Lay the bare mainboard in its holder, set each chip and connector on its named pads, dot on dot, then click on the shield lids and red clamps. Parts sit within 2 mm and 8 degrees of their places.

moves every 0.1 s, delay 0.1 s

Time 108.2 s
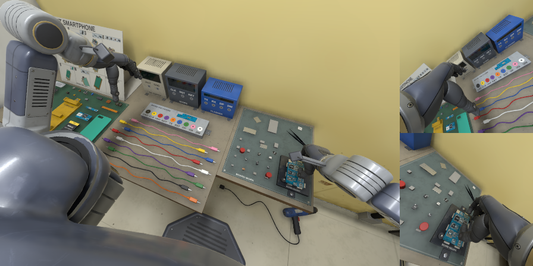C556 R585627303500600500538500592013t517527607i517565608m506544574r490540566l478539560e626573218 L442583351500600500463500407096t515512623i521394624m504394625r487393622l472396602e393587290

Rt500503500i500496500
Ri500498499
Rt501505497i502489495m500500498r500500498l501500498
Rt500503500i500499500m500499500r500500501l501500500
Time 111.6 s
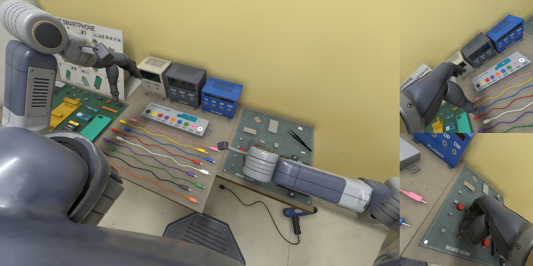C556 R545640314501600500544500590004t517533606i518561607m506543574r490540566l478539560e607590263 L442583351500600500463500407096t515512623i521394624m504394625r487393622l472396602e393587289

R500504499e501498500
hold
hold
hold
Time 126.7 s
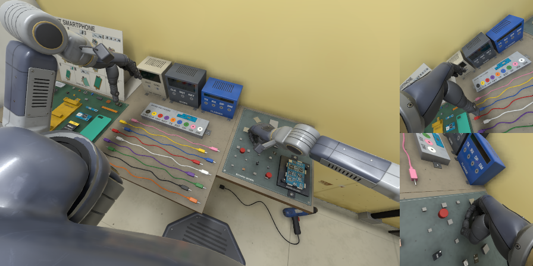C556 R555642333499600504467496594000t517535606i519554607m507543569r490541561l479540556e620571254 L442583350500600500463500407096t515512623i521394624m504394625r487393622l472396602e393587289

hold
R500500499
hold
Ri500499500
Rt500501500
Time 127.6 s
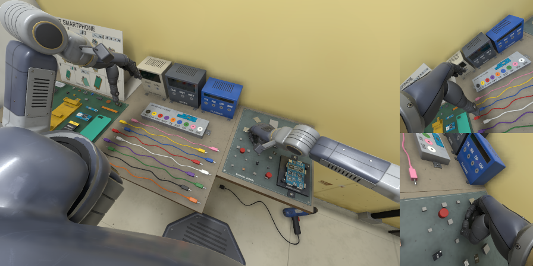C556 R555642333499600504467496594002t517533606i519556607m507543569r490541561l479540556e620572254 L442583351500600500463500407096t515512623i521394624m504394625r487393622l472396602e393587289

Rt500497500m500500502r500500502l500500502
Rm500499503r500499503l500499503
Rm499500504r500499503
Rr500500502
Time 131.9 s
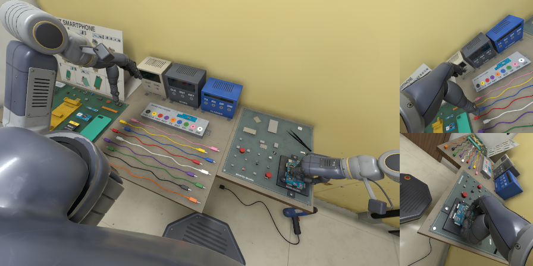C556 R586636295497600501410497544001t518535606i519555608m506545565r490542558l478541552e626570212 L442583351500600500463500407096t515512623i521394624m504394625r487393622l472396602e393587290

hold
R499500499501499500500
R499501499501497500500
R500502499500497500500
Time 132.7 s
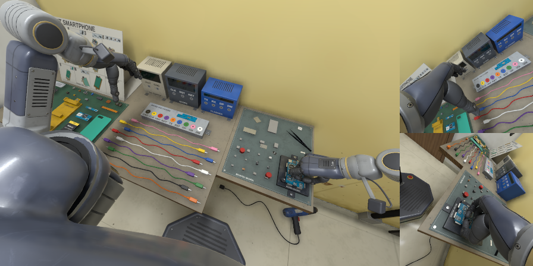C556 R586637294497600501409497541001t518535606i519555608m506545565r490542558l478541552e626571212 L442583351500600500463500407096t515512623i521394624m504394625r487393622l472396602e393587290

hold
R499499499
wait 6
Rt500502499i500498499
Rt501500500i500499500
Rt500498500i500502500
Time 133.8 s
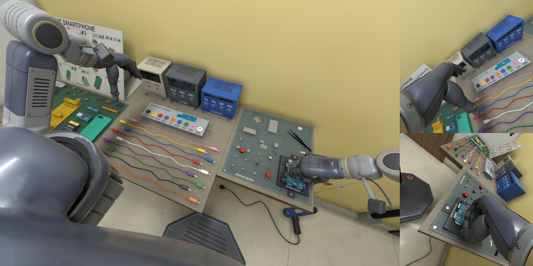C556 R586637294497600501409497541001t518535606i519555608m506545565r490542558l478541552e626571212 L442583351500600500463500407096t515512623i521394624m504394625r487393622l472396602e393587290

Rt500497501i500503500
Rt500497500i500505500m500500501r500500501l500500501
Rt499500500i499504500m500499505r500500503l501498502
Rt500501500m500500506r500499504l501498503
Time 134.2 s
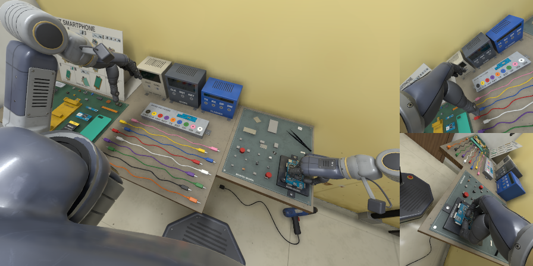C556 R586637294497600501409497541006t518532606i519560608m506544566r490541559l478540553e626571212 L442583351500600500463500407096t515512623i521394624m504394625r487393622l472396602e393587290

Rm500500506l501498503
R500497499m500500502r500500502l500501504
R500495499m500500502r500500502l500501503
R498493500500498500500m500500502r500500502l500500503
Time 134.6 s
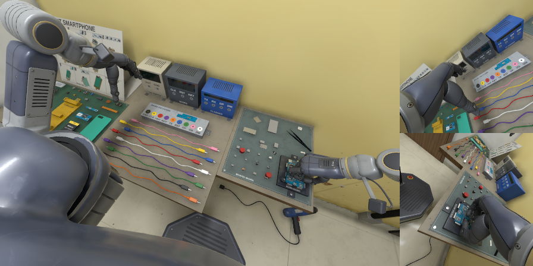C556 R586636294497600501409496541005t518533607i518561608m506544571r490541562l479539558e626571212 L442583351500600500463500407096t515512623i521394624m504394625r487393622l472396602e393587290

R494492501500494500500r500500502
R487494503500488500500r500500502
R479497504500480500500m500499501r500500502e503498529
R469499506500471500500e501500544
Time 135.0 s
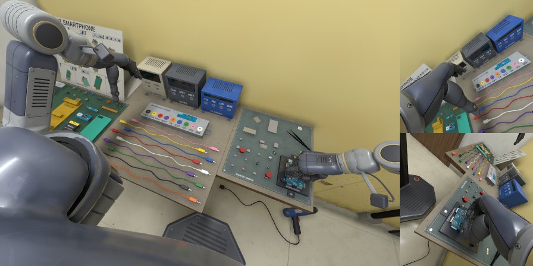C556 R580633296497600501403496523005t518533607i518561608m506544573r490541565l479539559e627570220 L442583351500600500463500407096t515512623i521394624m504394625r487393622l472396602e393587290

R461500508500464500500e496502559
R456500510500459500500e490502567
R454500510500457500500e482500571
R454499509500458500500e473499571
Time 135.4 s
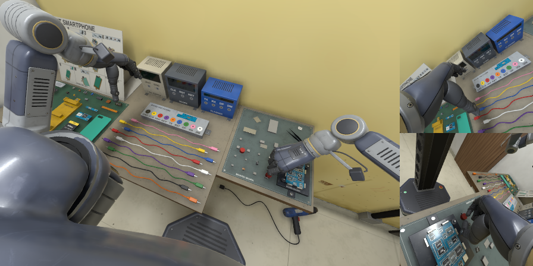C556 R562633300497600499407497464004t518533607i518561608m506543574r490541566l479539559e622570248 L442583351500600500463500407096t515512623i521394624m504394625r487393622l472396602e393587289

R455499509500458500500e465499568
R459500508500462500500e461499560
R465501506500468500500e463500546
R475501504500476501500e470499532
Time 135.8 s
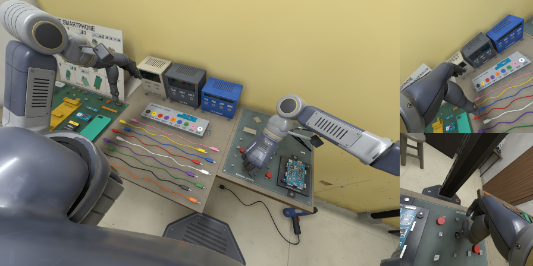C556 R544634303498600497442496419004t518533607i518561608m506543574r490541566l479539559e607570273 L442583350500600500463500407096t515512623i521394624m504394625r487393622l472396602e393587289

R484502502500485501500
R492502501501492500500
R498502499
hold
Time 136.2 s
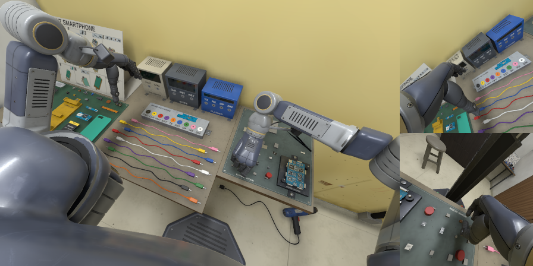C556 R540635304498600497455496411004t518533607i518561608m506543574r490541566l479539559e601570279 L442583350500600500463500407096t515512623i521394624m504394625r487393622l472396602e393587289

hold
hold
hold
R500506499
R500513499
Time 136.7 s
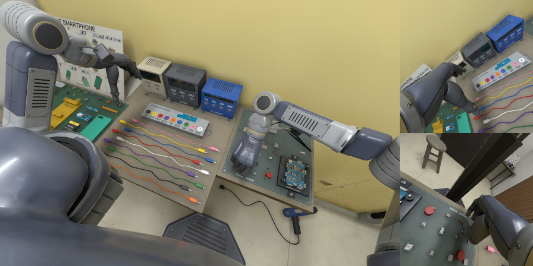C556 R540636304498600497455496411004t518533607i518561608m506543574r490541566l479539559e601571279 L442583350500600500463500407096t515512623i521394624m504394625r487393622l472396602e393587289

R500513499500499500500
R501510498
R501507498500500500500
R501504499
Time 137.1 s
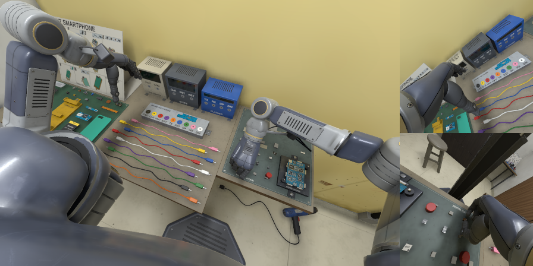C556 R540641304498600496456496410004t518533607i518561608m506543574r490541566l479539559e600574279 L442583350500600500463500407096t515512623i521394624m504394625r487393622l472396602e393587289

hold
R500500499
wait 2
Rt500505500i501495500
hold
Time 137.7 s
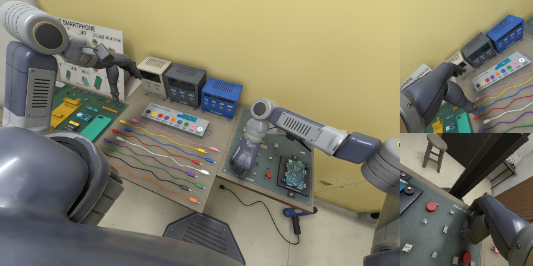C556 R540641304498600497455496411003t518534607i518560608m506543574r490541566l479539559e600574279 L442583350500600500463500407096t515512623i521394624m504394625r487393622l472396602e393587289

Ri500495500
Ri500495500
Ri500495500
Rt500498499i500499499
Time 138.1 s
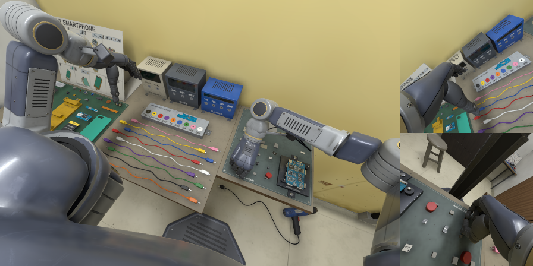C556 R539641304498600497456496411000t518537607i519555609m506543574r490541566l479539559e600574279 L442583350500600500463500407096t515512623i521394624m504394625r487393622l472396602e393587289

Rt500499498i500499498m500500498r500500498l500501498
Rt500502498i501497498m500500497r500500497
R500499499m500500497l501500497
R500496499m500500497r500500497l500500498
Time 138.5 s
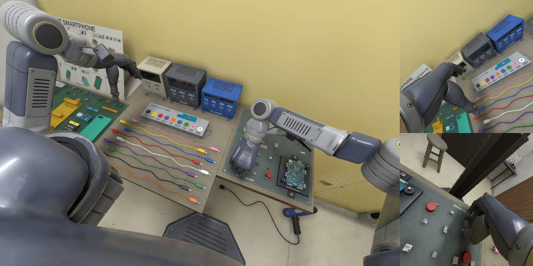C556 R539641304498600497455496411000t518536606i519554608m506543571r490541563l479539557e600574279 L442583350500600500463500407096t515512623i521394624m504394625r487393622l472396602e393587289

R503493498500502500500l500501498e504493499
R506490497500506500500m500501498
R512489496500512500500
R520491494500520500500
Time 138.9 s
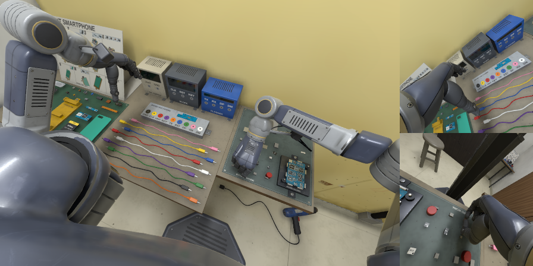C556 R542637304498600497447496415000t518536606i519554608m506544568r491541561l478540555e604571276 L442583350500600500463500407096t515512623i521394624m504394625r487393622l472396602e393587289

R529493492500528500500e534500461
R536496490500535501500e538500448
R540497489500540500500e536500439
R541497489500542500500e530500434
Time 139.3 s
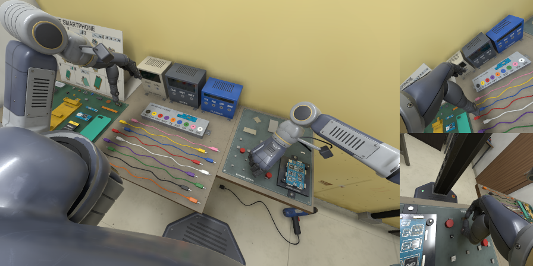C556 R557635300497600498412496453000t518536606i519554608m506544568r491541561l478540555e620571254 L442583350500600500463500407096t515512623i521394624m504394625r487393622l472396602e393587289

R541497489500542500500e523499431
R541497489500542500500e515498432
R537497490500538500500e507499440
R531499492500531500500e502498452
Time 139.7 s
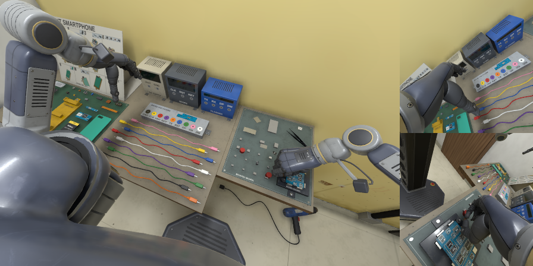C556 R574634296496600500401496513000t518536606i519554608m506544568r491541561l478540555e627571225 L442583351500600500463500407096t515512623i521394624m504394625r487393622l472396602e393587290

R522501494500523500500e499499467
R514503496500515499500e499499478
R507504498500507499500e499502490
R503504499e500501496
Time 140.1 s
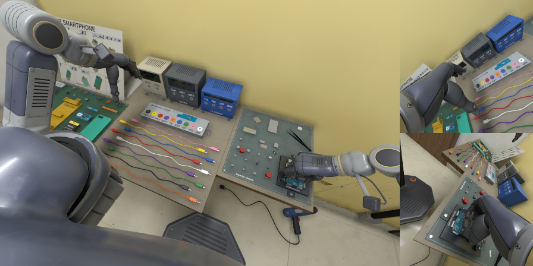C556 R581635295497600501407497538000t518536606i519554608m506544568r491541561l478540555e626571214 L442583351500600500463500407096t515512623i521394624m504394625r487393622l472396602e393587290

R501502499500501500500
hold
hold
hold
R499501500
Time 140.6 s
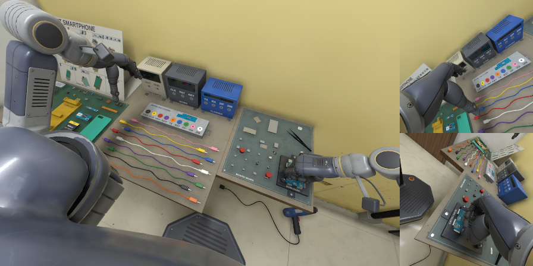C556 R581636295497600501408497539000t518536606i519554608m506544568r491541561l478540555e626571214 L442583351500600500463500407096t515512623i521394624m504394625r487393622l472396602e393587290

R499502500501501500500
hold
R499501499500501500500
hold
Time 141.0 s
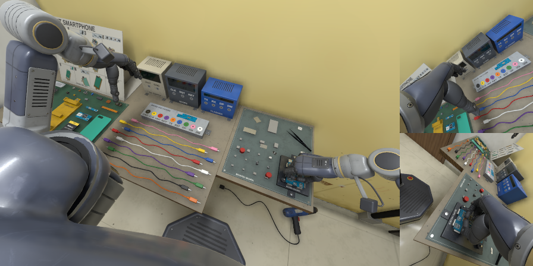C556 R581637295497600502408496540000t518536606i519554608m506544568r491541561l478540555e626571214 L442583351500600500463500407096t515512623i521394624m504394625r487393622l472396602e393587290

hold
R500499499
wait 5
Rt501501500i500499500
R500499498t501500500i500499500
Rt500498500i500502500
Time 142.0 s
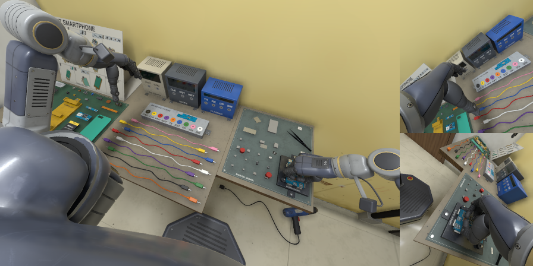C556 R581637295497600502408496540000t518536606i519554608m506544568r491541561l478540555e626571214 L442583351500600500463500407096t515512623i521394624m504394625r487393622l472396602e393587290

R500500499t500497500i500503500
Rt499495500i499507500m500500501r500500501
Rt500499500i499506500m500500503r500500502l500500502
Rm500499504l500499503
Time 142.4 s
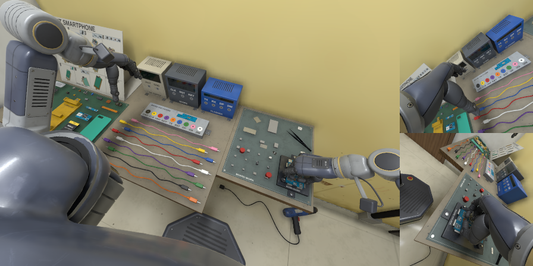C556 R581637295497600502408496540004t518532606i519558608m506544569r491541562l478540555e626571214 L442583351500600500463500407096t515512623i521394624m504394625r487393622l472396602e393587290

Rt500501500m500499504r500500502
R500499499m500500503r500500502l501499502
hold
R500498499r499500502
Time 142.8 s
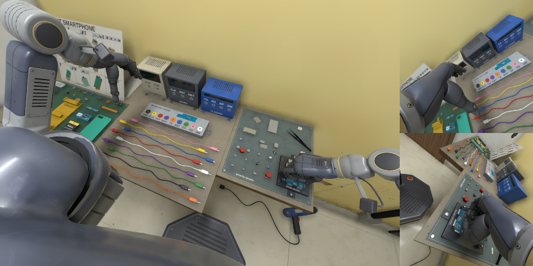C556 R581637295497600502408496540004t518533606i518561608m506544574r491541564l479539559e626571213 L442583351500600500463500407096t515512623i521394624m504394625r487393622l472396602e393587290

R500495499l500500501
R499492500500502500500r500500501
R498491502500506500500
R496493505500513500500e501492497
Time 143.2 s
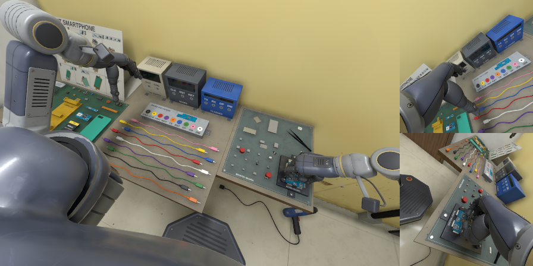C556 R581634295497600502410496544004t518533606i518561608m506544574r490540566l479539560e626570213 L442583351500600500463500407096t515512623i521394624m504394625r487393622l472396602e393587290

R494497509500522500500e501489497
R492500511500526500500e502486498
R493500511500525500500e503478505
R493500510501524500500e503471512
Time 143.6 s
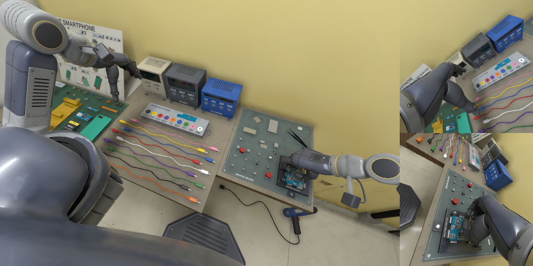C556 R578634300498600502431497572005t518533606i518561608m506544574r490540566l479539560e627563213 L442583351500600500463500407096t515512623i521394624m504394625r487393622l472396602e393587290

R493500510501524500500e503477513
R492499509500524500500e501501508 Le501501502
R491498509500524501500e498531500
R493499510501525500500e494550499
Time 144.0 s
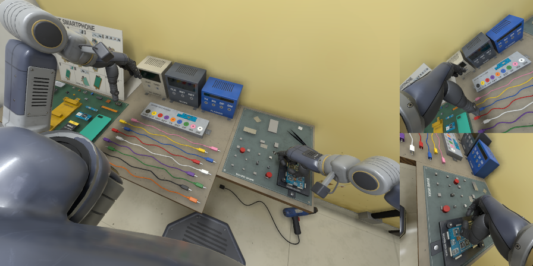C556 R574633304498600503460497592005t518533606i518561608m506544574r490540566l479539560e628563216 L442583351500600500463500407096t515512623i521394624m504394625r487393622l472396602e393587290

R494500511500527499500e491552508
R491500515500534499500e487553524
R489499519500541500500e483552540
R490499518501538500500
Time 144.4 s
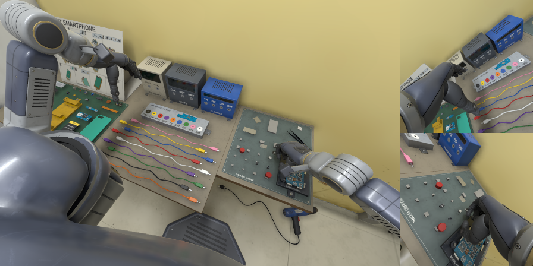C556 R570633311500600503510497599005t518533606i518561608m506544574r490540566l479539560e622586225 L442583351500600500463500407096t515512623i521394624m504394625r487393622l472396602e393587290

R492501513501531499500
R495502508500522499500
R497503504500513499500
R499502501500506500500
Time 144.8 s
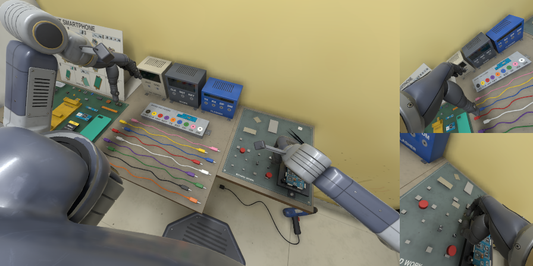C556 R568634316502600504543496590005t518533606i518561608m506544574r490540566l479539560e615596238 L442583351500600500463500407096t515512623i521394624m504394625r487393622l472396602e393587290

R499501500
hold
R500500499
hold
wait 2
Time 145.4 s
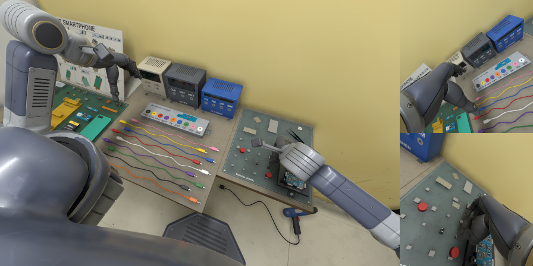C556 R568634316501600503545496589005t518533606i518561608m506544574r490540566l479539560e615596239 L442583351500600500463500407096t515512623i521394624m504394625r487393622l472396602e393587290

R500507499
R500513499e499501499
R501513499
R501510500
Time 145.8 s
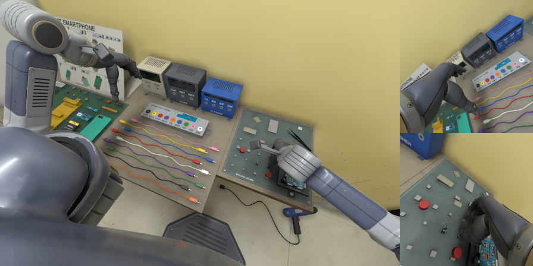C556 R568639316502600503545496589005t518533606i518561608m506544574r490540566l479539560e615597238 L442583351500600500463500407096t515512623i521394624m504394625r487393622l472396602e393587290

R500507500
R501504499
hold
R500500499
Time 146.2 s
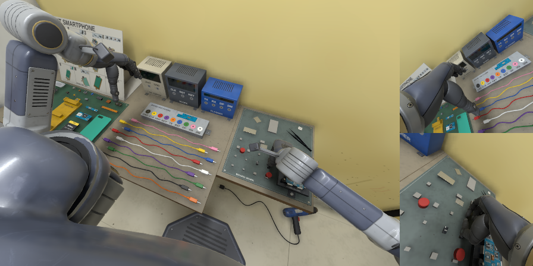C556 R568641316501600503545496589005t518533606i518561608m506544574r490540566l479539560e614598237 L442583351500600500463500407096t515512623i521394624m504394625r487393622l472396602e393587290

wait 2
Rt500504500i500496500
Ri500495500
Rt500504500i501495500
Ri501495500
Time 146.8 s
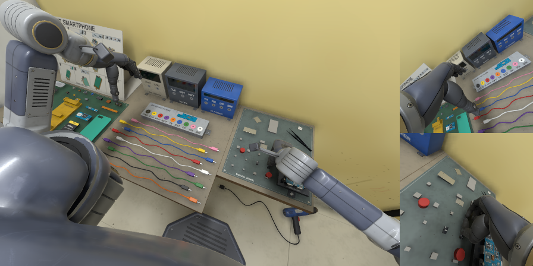C556 R568641316501600503545496589000t518537606i519557608m507544574r490540566l479539560e614598238 L442583351500600500463500407096t515512623i521394624m504394625r487393622l472396602e393587290

Ri501495500
Rt500498500i500499499
Rt500500499i500498498m500500498r500500498l500500498
R500498499t500502499i500497498m500500497r500500497
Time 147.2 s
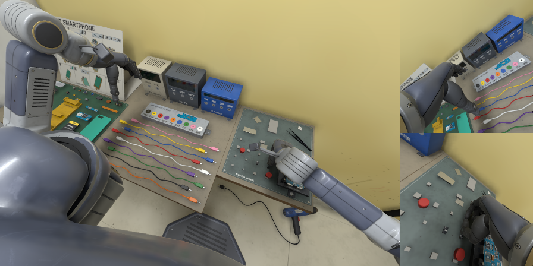C556 R568641316501600503545496589000t518535606i519555608m507544574r490540565l479539559e614598238 L442583351500600500463500407096t515512623i521394624m504394625r487393622l472396602e393587290

R501494498t500503499m500500497l501500497
R502489494m500500497r500500497
R505486489m500500497l500501498
R510487480500499500500r499501498
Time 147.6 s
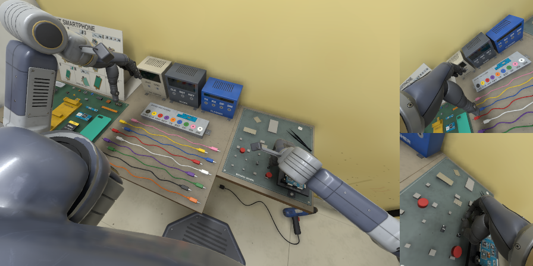C556 R569637314501600503545496589000t517535606i519554608m507544569r490540562l479539556e615597236 L442583351500600500463500407096t515512623i521394624m504394625r487393622l472396602e393587290

R515491472500497500500l500501499e511488467
R518496467500497500500e511486456
R519499464500497500500e507485449
R517500465500497500500e503483450
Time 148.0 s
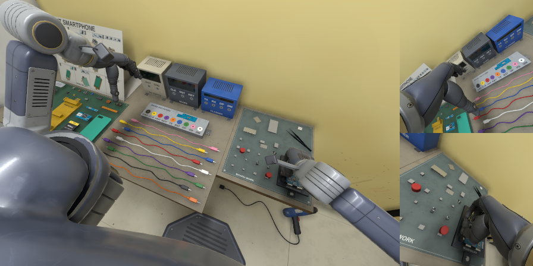C556 R576635300501600504541496591000t517535606i519554608m507544568r490541561l479540555e619591217 L442583351500600500463500407096t515512623i521394624m504394625r487393622l472396602e393587290

R515500469500498500500
R512502478499498500500
R508503487
R503502494
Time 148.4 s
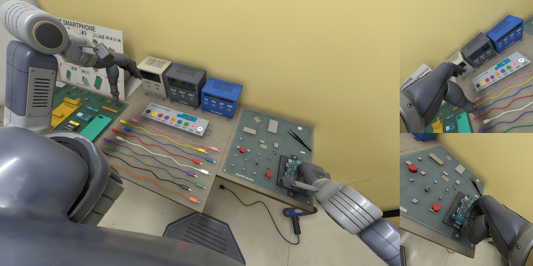C556 R582635291501600503538497592000t517535606i519554608m507544568r490541561l479540555e619585202 L442583351500600500463500407096t515512623i521394624m504394625r487393622l472396602e393587290

hold
R500500499
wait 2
R500501499
R499502500501499500500
